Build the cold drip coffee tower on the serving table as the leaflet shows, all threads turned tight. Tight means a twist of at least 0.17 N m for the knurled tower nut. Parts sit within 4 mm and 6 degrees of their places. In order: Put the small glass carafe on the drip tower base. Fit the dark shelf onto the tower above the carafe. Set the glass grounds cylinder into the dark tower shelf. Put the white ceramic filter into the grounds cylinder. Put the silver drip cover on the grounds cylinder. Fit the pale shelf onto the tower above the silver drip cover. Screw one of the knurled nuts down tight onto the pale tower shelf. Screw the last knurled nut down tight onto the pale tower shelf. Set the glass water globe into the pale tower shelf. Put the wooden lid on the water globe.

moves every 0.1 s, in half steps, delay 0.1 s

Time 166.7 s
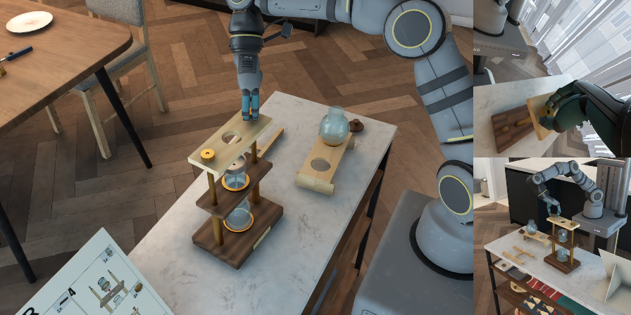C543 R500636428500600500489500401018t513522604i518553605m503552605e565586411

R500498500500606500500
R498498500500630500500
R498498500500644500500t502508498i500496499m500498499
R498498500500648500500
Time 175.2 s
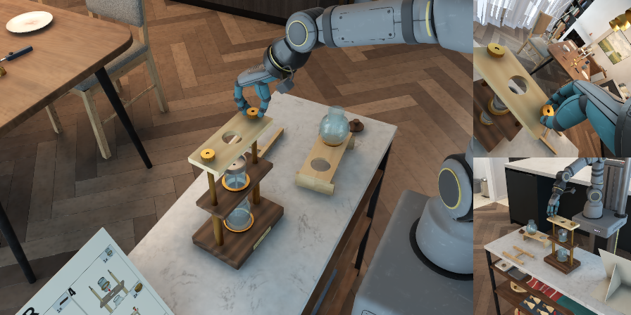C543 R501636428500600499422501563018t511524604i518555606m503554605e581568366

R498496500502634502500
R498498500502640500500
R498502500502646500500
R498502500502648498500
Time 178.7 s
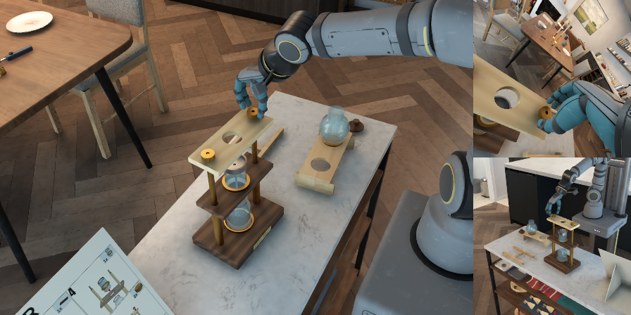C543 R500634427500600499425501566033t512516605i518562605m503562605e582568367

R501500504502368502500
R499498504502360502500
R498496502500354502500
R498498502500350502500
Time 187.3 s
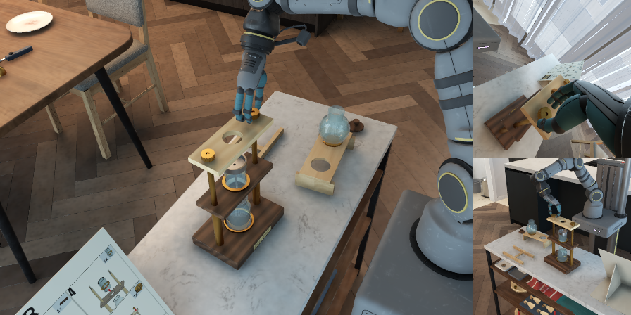C543 R500635427500600501470501404034t513516605i517562606m503562605e569583409

R502504502
hold
hold
hold
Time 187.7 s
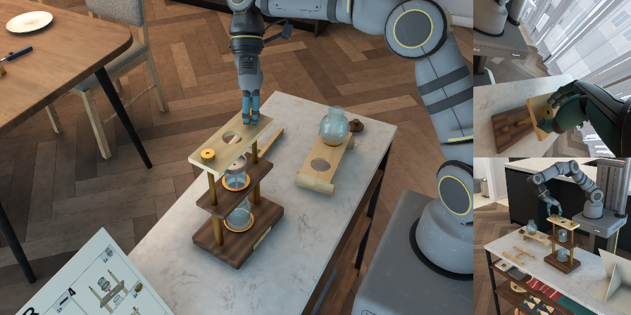C543 R501636427500600500491500400034t513517605i517562606m503562605e566586411

Rt500503500i500498500m500498500
Rt500506500i500494500m500495500
hold
Rt499506500i500494500m500495500
Rt500501500
Rt500505498i500497499m500499499
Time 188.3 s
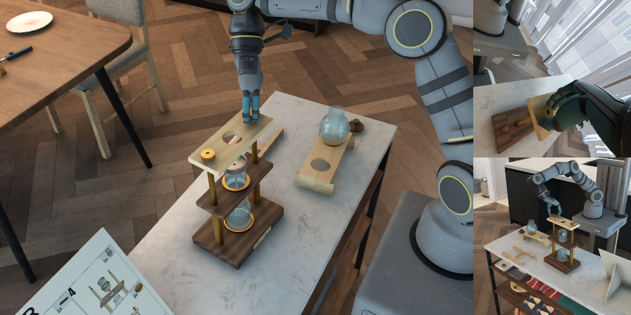C543 R501636427500600500490500400024t513520605i517557606m503557605e566586411

Rt500509497i500496498m500499499
Rt501510497
Rt501511498i500496499
R500498498500518500500
R498498498500540500500i500495499m500498500
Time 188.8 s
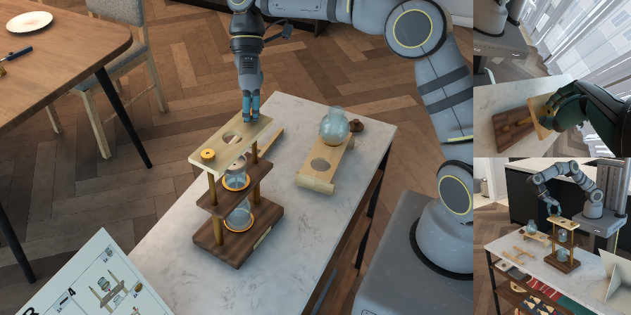C543 R501636427500600500490500400020t513522604i517554605m503555604e566586411

R497498497500578500500
R498498498500610500500
R498496498500634500500t501511497
R498498498500644500500
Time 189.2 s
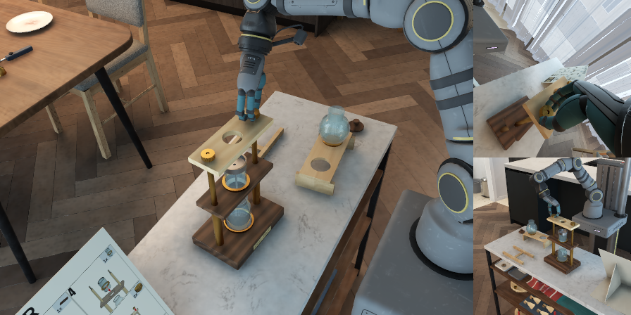C543 R500636427501600501444501417019t512522605i518553605m503553604e574578404

R496498501500648502500t502511497
R496498501500650502500t503511497
R498498502500652502500
R498496502500652502500t504511497
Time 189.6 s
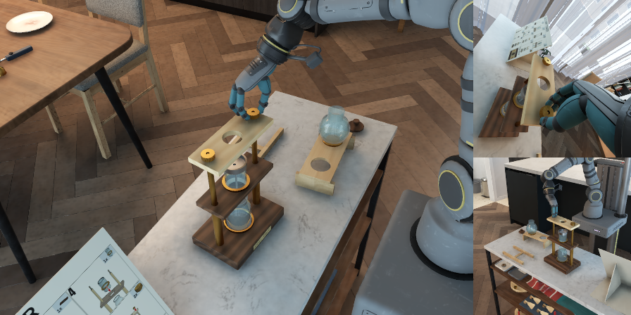C543 R500636427501600501402501481019t511522604i518553605m503553604e580569384

R498496502500646502500
R498496502501636504500e507494412
R498496502501630504500t504511497i499493498m501498499e489500423
R498496502503628503500t504511498
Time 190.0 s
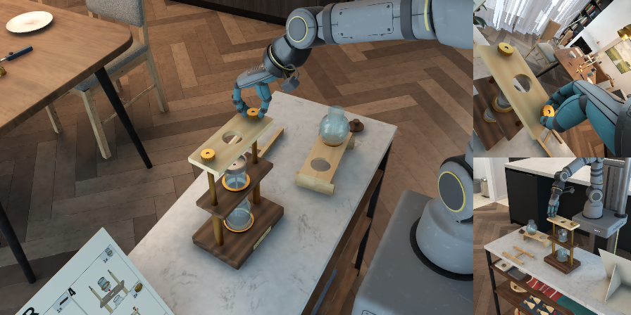C543 R500636428501600499415501553019t512523604i518554605m503554605e582567370

R498496502502630502500e447514434
R498494502502636502500
R501496504504644501500
R501498504504648499500
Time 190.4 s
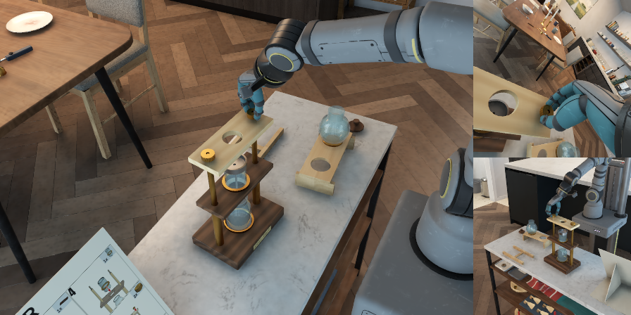C543 R500635428500600499470501595019t512524604i517555605m504555605e573570359

R500502502502650500500
R500506502500650500500
R502506502500650500500
R502506500500648500500
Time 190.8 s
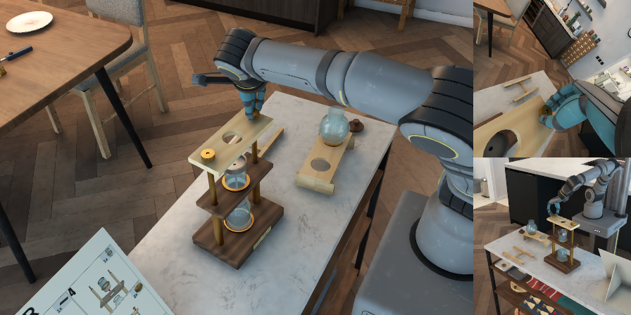C543 R501635428499600500548500588018t513524604i517555605m504554604e549584351

R502506500500638498500e400578575
R502506500498600498500
hold
hold
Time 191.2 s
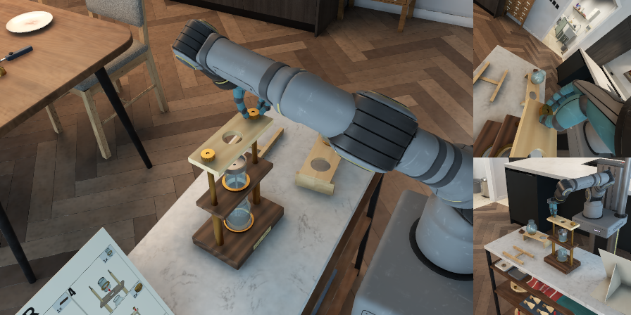C543 R501636428500600500590500544018t514524604i517555605m504553604e536594361

hold
hold
R500500502500500500500
hold
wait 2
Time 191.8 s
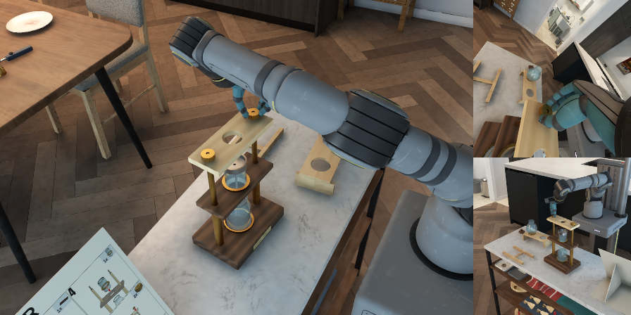C543 R501636428500600500591499540018t514524604i517555605m504553604e536594362

hold
R500500502500500500500
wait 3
R502502502500496500500t501506499i500495499m500499500
R502502502500490500500t500501500i500499500m500499500
R502502502500474500500t500499500i500501500m500501500
R500498502498454500500t500499500i500502500m500502500
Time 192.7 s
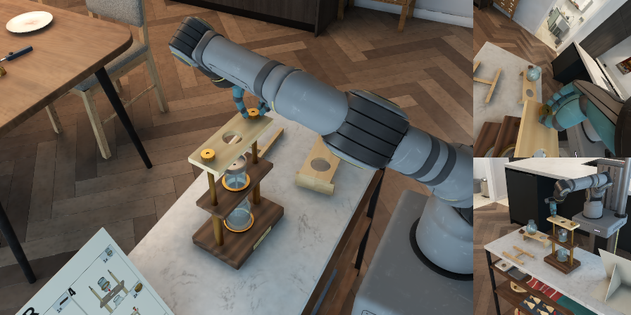C543 R501636428501600500591499542019t514523605i517555605m504553604e536594361

R498494502498416500500t500498500i500502500m500503500
R498492502500382500500t500498500i500502500m500503500e591424441
R498492500500354500500t500495500i500505500m500506500e627404452
R500492498500342500500t499495500m500506501e652394485
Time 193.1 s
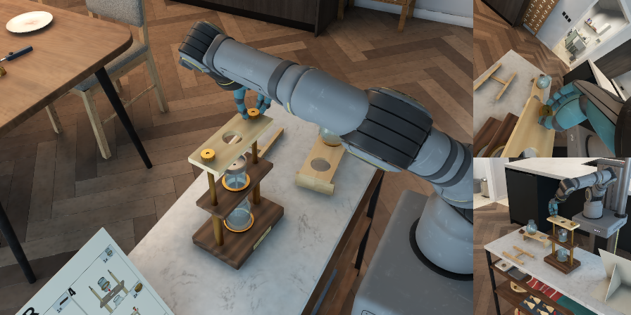C543 R500635428500600500571500570023t514521605i517557605m504556604e542589355

R498494498500338500500i500503500m500504501e670398528
R498500498500338500500t499498500e667414562
R498506498500346500500m500501500e640440568
R498510498500354500500
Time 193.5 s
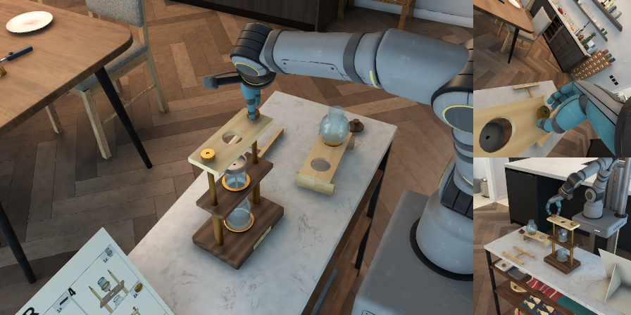C543 R500633428500600500483500599033t513517605i517562605m504561605e573570359

R498510498500362500500
R498506500500368500500
R500502502502372500500
R501500504502366502500
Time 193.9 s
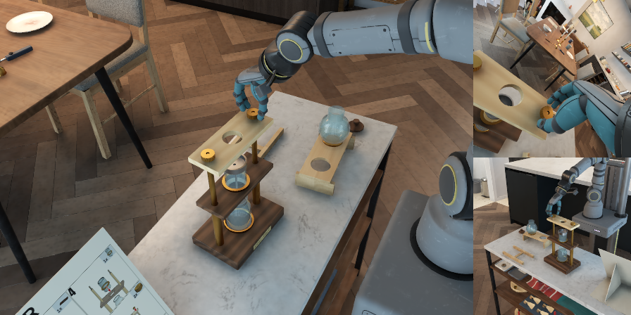C543 R500635427501600499421502561033t513516605i517562605m504562605e582567368

R499498504502356502500
R499498504501346504500
R498498502501340504500
R500500502498338502500
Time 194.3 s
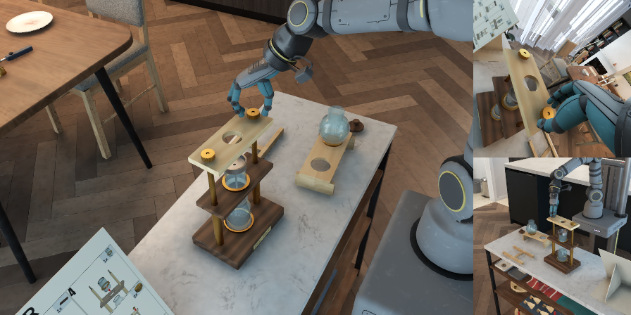C543 R500635427502600500400502500033t513516605i517562605m504562605e582568379

R502502502498338502500
R503506503498338500500e440580638
R503510505498344500500
R503508505500382500500
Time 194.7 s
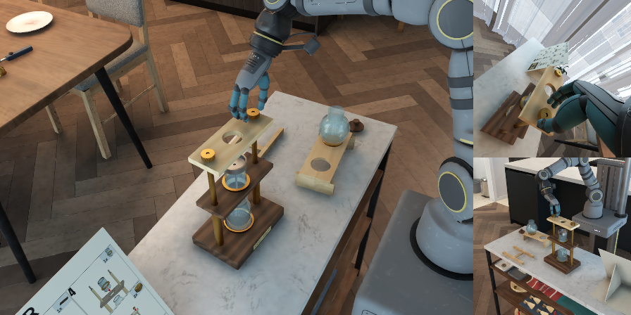C543 R500635427500600500436500423033t513516605i517562605m504562605e575576400

R503506503500430500500
hold
hold
hold
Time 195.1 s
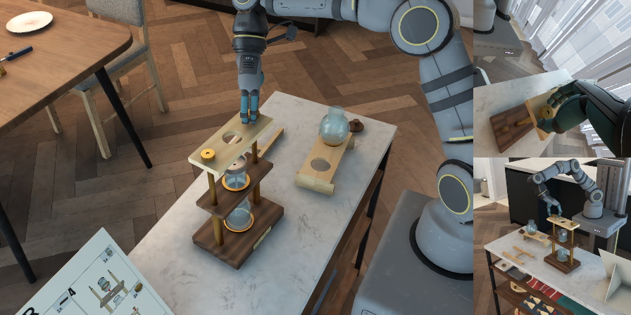C543 R501636427500600500482500402033t513516605i517562605m504562605e567585410

hold
Rt500506500i500495500m500495500
Ri500490500m500490500
Rt500506500i500495500m500490500
Rt500501500i500495500m500495500
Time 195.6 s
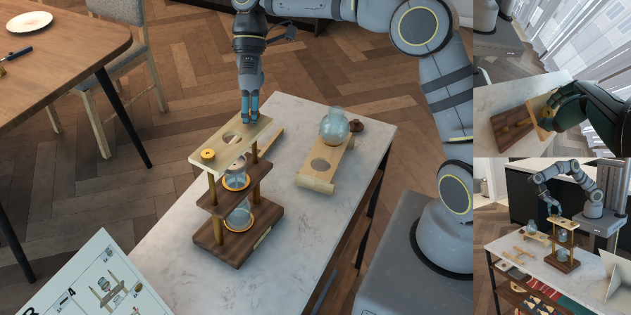C543 R501636427500600500482500402024t513520605i517556605m504556605e567585410

Rt500503499i500499500m500501500
Rt500509498i500496499m500500499
Rt501514496i500493497m500498498
Rt501514496
R498498498500510500500t501515496i500492498
R498498498500530500500m500497499
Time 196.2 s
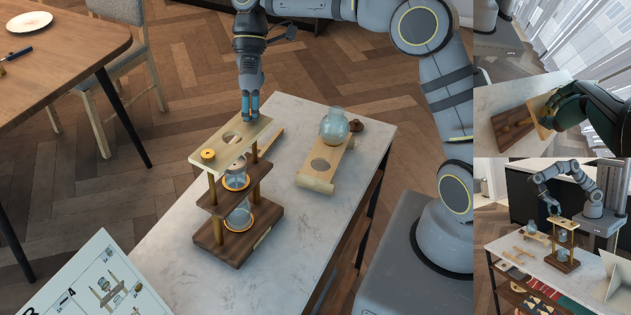C543 R501636427500600500482500402018t513522604i518553604m504553604e567585410

R498496498500564500500i499492498
R497496497500602500500
R496496499500624500500
R496496499500618502500
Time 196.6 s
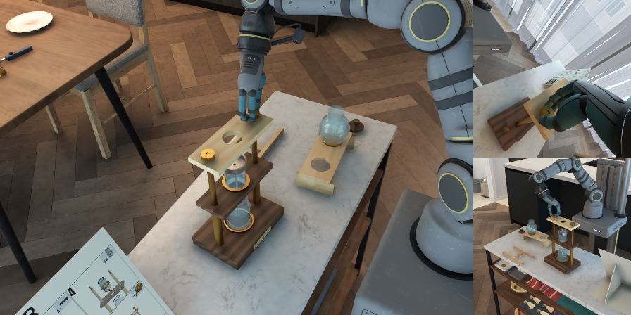C543 R501636427501600500458501409018t513522604i518552605m504553604e571580407

R496498501500600502500
R498498500500584502500
R498498500500576500500
R498496500500574500500
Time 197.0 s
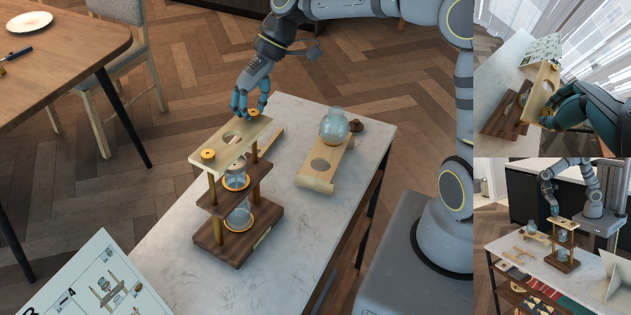C543 R500636427500600500415500447018t512522604i517552605m504553604e578572394

R498496500500568500500
R498496500500554502500
R498498500500540502500
R498498500500530502500t504515496
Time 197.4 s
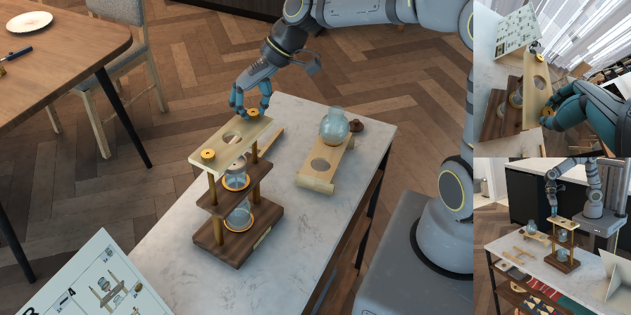C543 R500636427500600500401500485018t511522604i517552605m504553604e581569382

R498498502500526500500
R498498502500524500500
R498498500500530500500
R498498500500544500500
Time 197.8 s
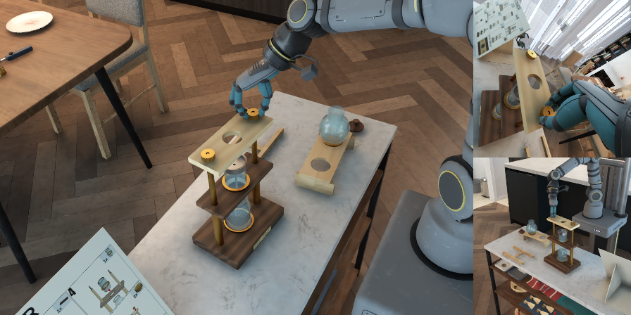C543 R500636427500600500400500499018t512522604i517552605m504553604e582568379

R498498500500558500500
R498498502500568500500
R498498502500572500500
R498498502500574500500
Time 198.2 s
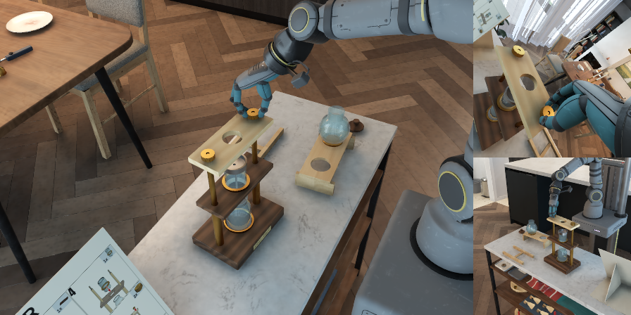C543 R500636427500600500404500529018t512522604i517552605m504553604e583567373

R498498502500564500500
hold
R498498502500522502500
hold
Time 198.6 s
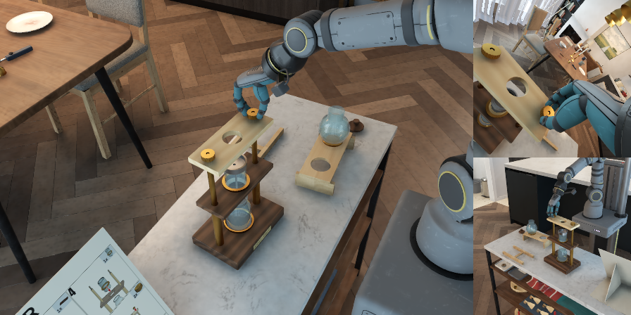C543 R500636428500600500418500557018t511523604i517552605m504554604e583567370

hold
hold
R500498502500498500500t504512497i500494498m500497499
R500498500500494498500t502504499i500498499m500499500
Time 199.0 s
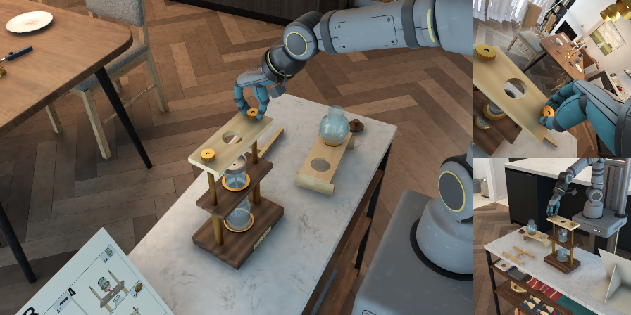C543 R500636428500600500419500558018t511523604i518552605m504554604e583567369

R500498500500478498500t500499500i500501500m500501500
R500498500500460498500t500499500m500501500
R502500500500428500500t500498500i500502500m500502500
R502502502500406500500t500498500i500502500m500502500
